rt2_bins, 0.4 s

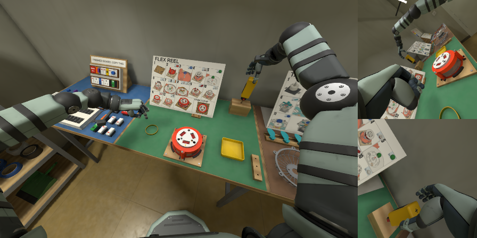R 671 -394 238, 5 1 -100, 99 -9 5, 69, tips 13 -1 104, 18 80 105, 3 81 105, -11 80 102. L 511 120 146, 7 -42 -91, -14 89 -42, 0, tips 17 -37 67, 15 -40 104, 5 -37 62, -9 -34 55. Base. Camera 135 -5 520, 69 -4 -72, -6 -100 0

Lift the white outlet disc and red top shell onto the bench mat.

0 94 171 125 127 124 178 39 128 128 128 128 128 128 128 127 128 128 128 128 128 128 128 128 128 128 255 128 128 128 128 128 128 128 128 128 128 128 128 128 128 128
